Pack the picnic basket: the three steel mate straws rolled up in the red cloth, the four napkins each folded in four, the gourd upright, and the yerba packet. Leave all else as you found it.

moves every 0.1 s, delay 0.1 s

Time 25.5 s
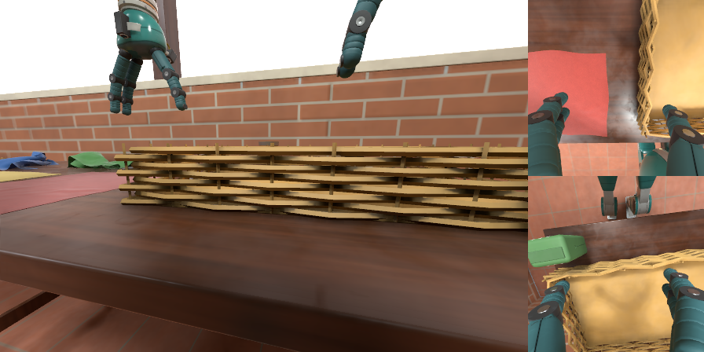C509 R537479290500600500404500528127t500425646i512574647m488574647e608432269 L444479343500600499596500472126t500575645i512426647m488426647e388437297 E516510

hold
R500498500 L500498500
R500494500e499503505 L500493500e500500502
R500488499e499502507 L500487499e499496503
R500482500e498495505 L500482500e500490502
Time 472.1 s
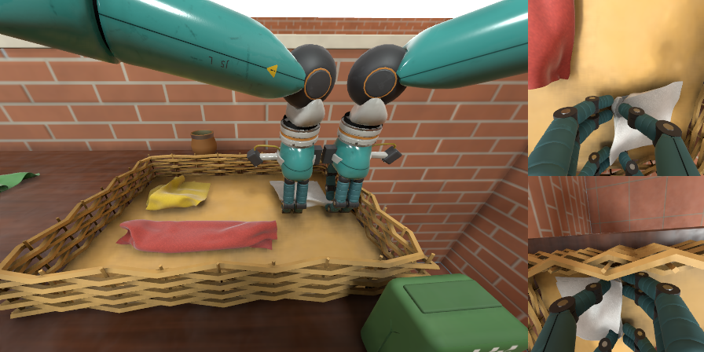C528 R537557329500598518501518402017t500482646i512516647m488516647e598476281 L513557329500598518499482598011t500514644i512486646m488486646e447480290 E500529

R499495498495500500500t500497500i500504500m500504500 L500495499495500500500t500506501i500495501m500495501
R499492498496500500500t500495500i500506500m500505500 L500492498496500500500t500506500i500494500m500494500
R500491498496500500500m500504500 L499491498497500500500
R500492498t500497500i500503500 L499492498497500500500t500503500i500496500
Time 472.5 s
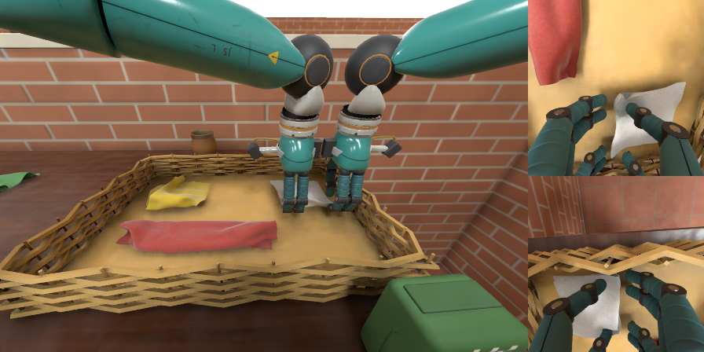C528 R537554328500599511501511401028t500477646i512522646m488521647e597475282 L513555328500599512499488599028t500523646i512479647m488479647e447480290 E500529

R500494498498500500500 L500494498i500498500m500498500
R500497499 L500497499499500500500
L500499500
hold
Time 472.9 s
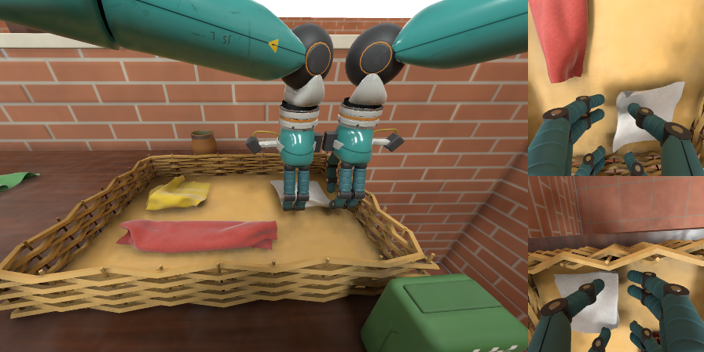C528 R537552327500600508501508400032t500475646i512524647m488524647e597473282 L513552327500600509499491600032t500525646i512476647m488476647e447478291 E500529

hold
R499493500499501500500t500499500i500501500m500501500 L500493500499500500500i500499500
R499486500498501500500t500498500i500502500m500502500 L500485500498500500500t500502500i500498500m500498500
R499477500497500500500 L498476501496500500500
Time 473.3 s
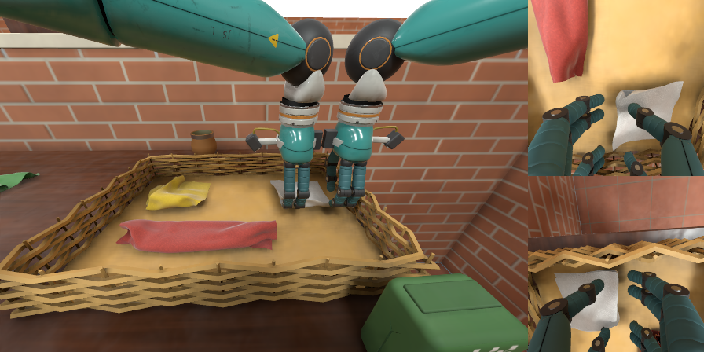C528 R537550327500600507501507400033t500475646i512524647m488524647e597473282 L513550327500600508499492600033t500525646i512476647m488476647e447478291 E500529

R498471500496500500500 L497471501495500500500
R496468502496500500500 L496468502497500500500
R495469503t500499500i500501500m500501500 L495469503498500500500i500499500
R493470505498500500500 L494469505498500500500
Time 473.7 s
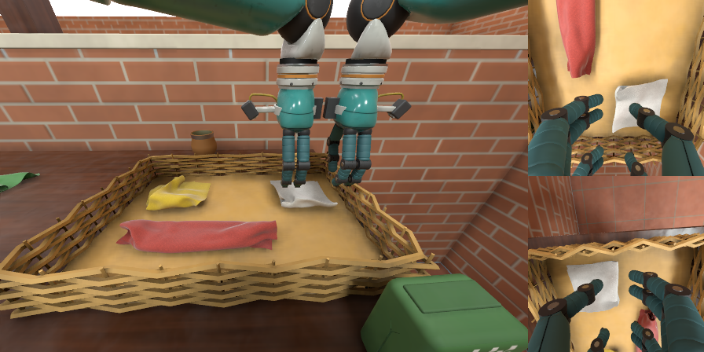C528 R536537328500600502501502400036t500473646i512526647m488526647e596467283 L512538328500600503499497600036t500527646i512474647m488474647e446472291 E500529

R493470507498500499500e489483504 L493471507498500501500
R493476506 L494477506
R495484505499500500500 L495484504499500500500
R498493502 L497492503
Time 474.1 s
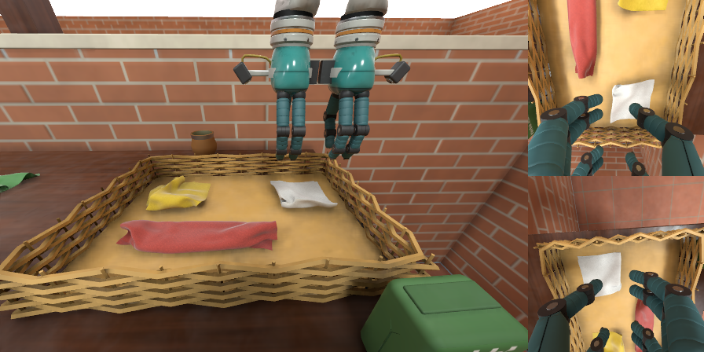C528 R533526330501600500501500400037t500473646i512526647m488526647e592461284 L509526330500600500499500600036t500527646i512474647m488474647e446465291 E500529

R499497501
L500500500
R500500500
hold
B500501500
B500502500
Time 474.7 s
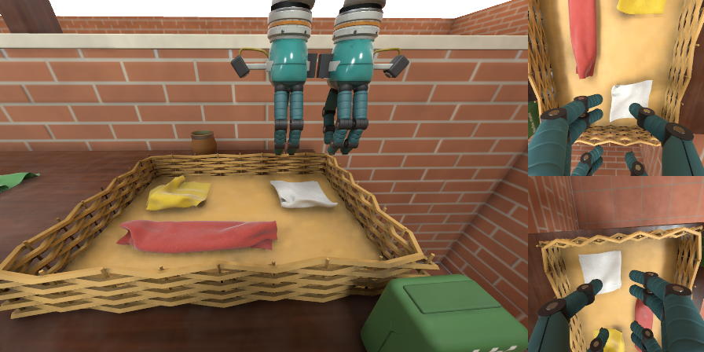C528 R533525331500600500501500400037t500473646i512526647m488526647e591460285 L509525331500600500499500600036t500527646i512474647m488474647e445464292 E500529

B500504500
B500506500
B500508500
B501509500
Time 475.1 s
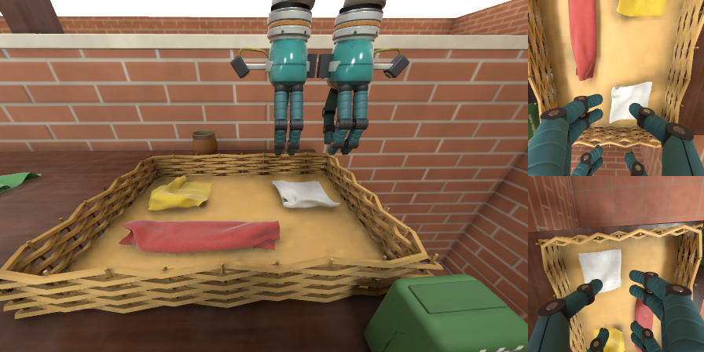C528 R533525331500600500501500400037t500473646i512526647m488526647e591460285 L509525331500600500499500600036t500527646i512474647m488474647e445464291 E500529

B501511500
B500512500
B500514500
B501516500
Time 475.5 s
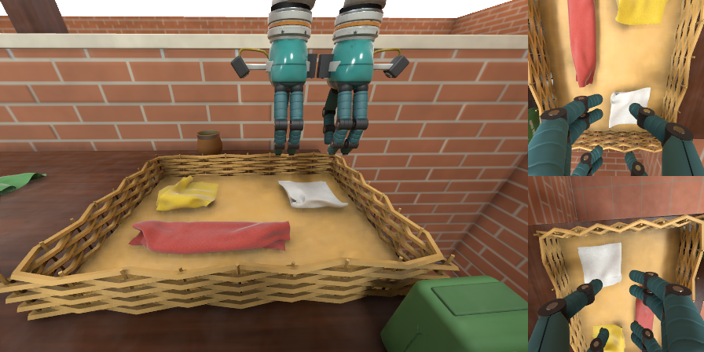C528 R533525331500600500501500400037t500473646i512526647m488526647e591460285 L509525331500600500499500600036t500527646i512474647m488474647e445464291 E500529

B501517500
B501518500
B500520500
B500522500
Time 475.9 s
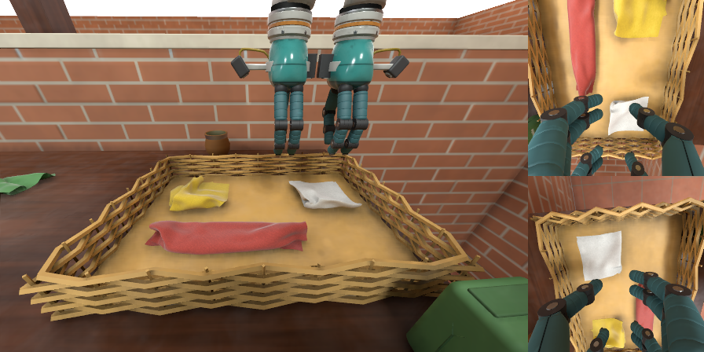C528 R533525331500600500501500400037t500473646i512526647m488526647e591460285 L509525331500600500499500600036t500527646i512474647m488474647e445464291 E500529

B501523500
B501524499
B501525499
B501527500
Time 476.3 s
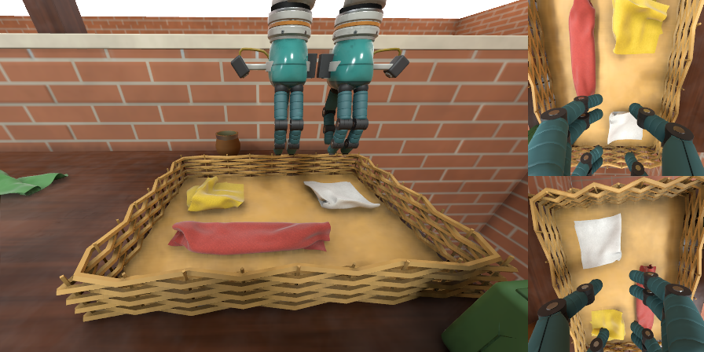C528 R533525331500600500501500400037t500473646i512526647m488526647e591460285 L509525331500600500499500600036t500527646i512474647m488474647e445464291 E500529

B501528500
B501530500
B501531500
B501531500
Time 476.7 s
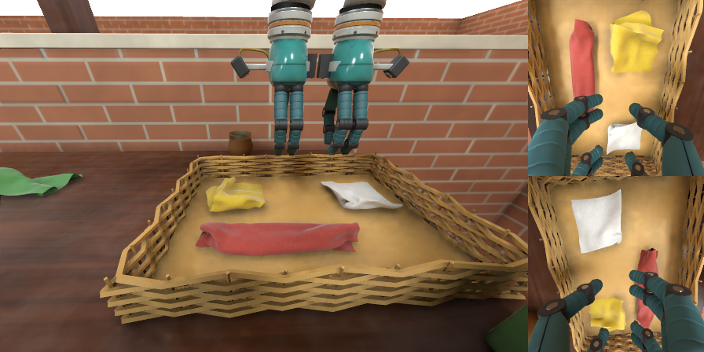C528 R533525331500600500501500400037t500473646i512526647m488526647e591460285 L509525331500600500499500600036t500527646i512474647m488474647e445464292 E500529

B501532500
B501533500
B501535500
B502536500
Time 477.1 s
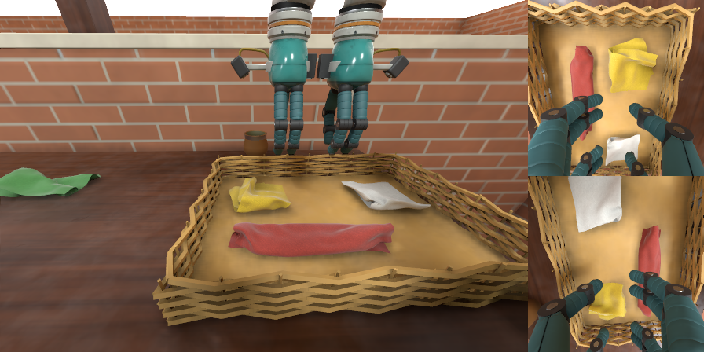C528 R533525331500600500501500400037t500473646i512526647m488526647e591460285 L509525331500600500499500600036t500527646i512474647m488474647e445464292 E500529

B502536500
B501537499
B501537499
B501538500
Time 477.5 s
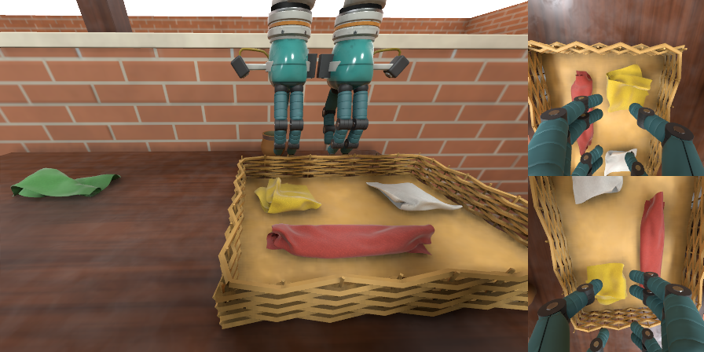C528 R533525331500600500501500400037t500473646i512526647m488526647e591460285 L509525331500600500499500600036t500527646i512474647m488474647e445464291 E500529

B501539500
B501539500
B502539500
B502540500
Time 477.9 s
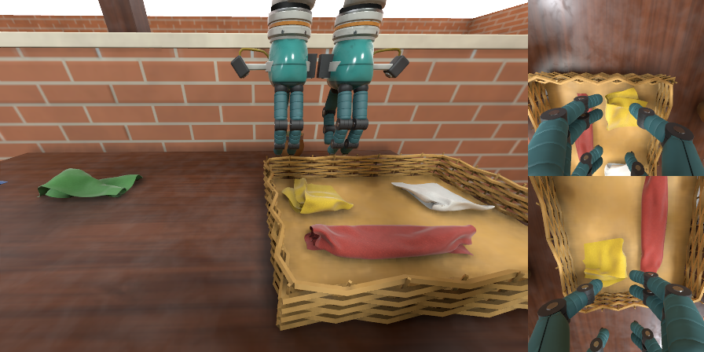C528 R533525331500600500501500400037t500473646i512526647m488526647e591460285 L509525331500600500499500600036t500527646i512474647m488474647e445464291 E500529

B501540500
B501540500
B502540500
B502540499
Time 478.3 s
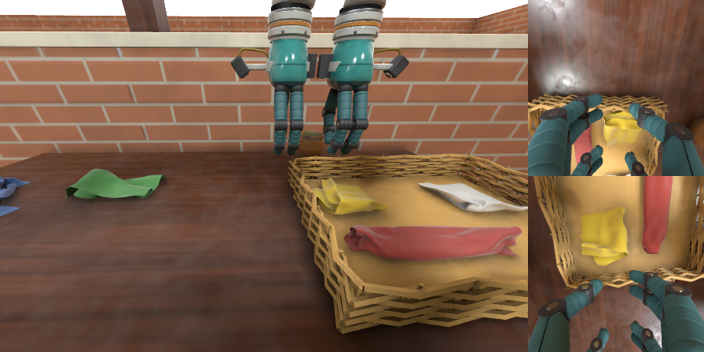C528 R533525331500600500501500400037t500473646i512526647m488526647e591460285 L509525331500600500499500600036t500527646i512474647m488474647e445464292 E500529

B501540499
B501541500
B501540500
B502540500
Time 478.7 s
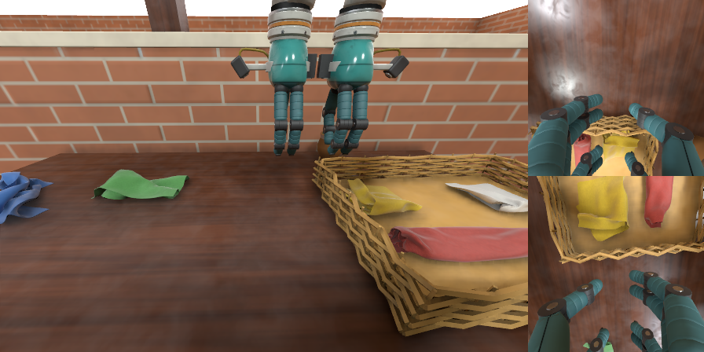C528 R533525331500600500501500400037t500473646i512526647m488526647e591460285 L509525331500600500499500600036t500527646i512474647m488474647e445464291 E500529

B502539500
B501539500
B501539500
B501538500
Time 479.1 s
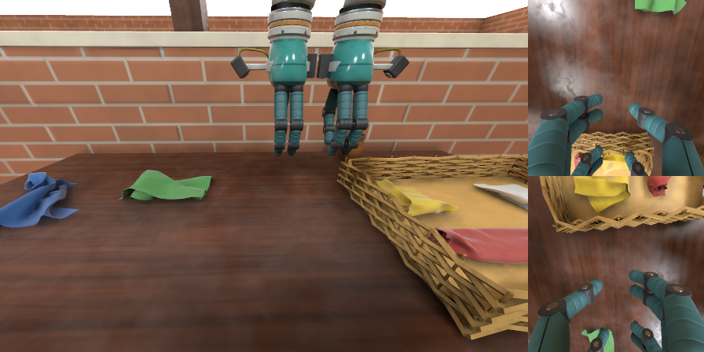C528 R533525331500600500501500400037t500473646i512526647m488526647e591460285 L509525331500600500499500600036t500527646i512474647m488474647e445464291 E500529

B501537500
B502537499
B502536499
B501535500
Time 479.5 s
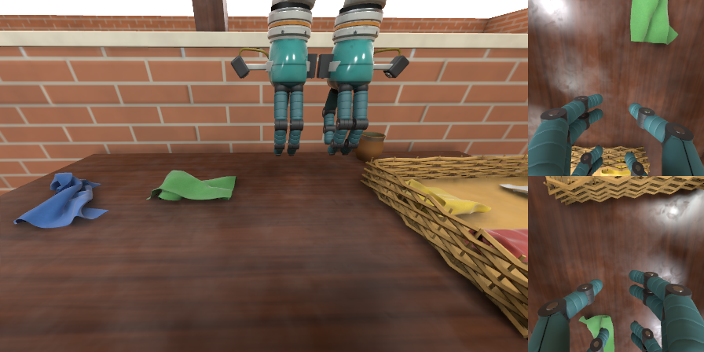C528 R533525331500600500501500400037t500473646i512526647m488526647e591460285 L509525331500600500499500600036t500527646i512474647m488474647e445464292 E500529

B501535500
B501534500
B501532500
B501531500
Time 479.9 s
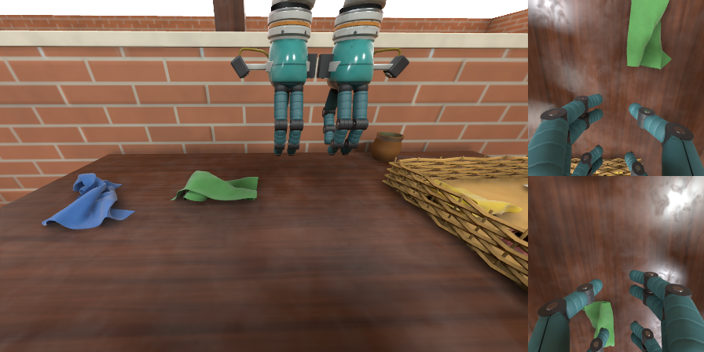C528 R533525331500600500501500400037t500473646i512526647m488526647e591460285 L509525331500600500499500600036t500527646i512474647m488474647e445464292 E500529

B501531500
B501530500
B501528500
B501527500
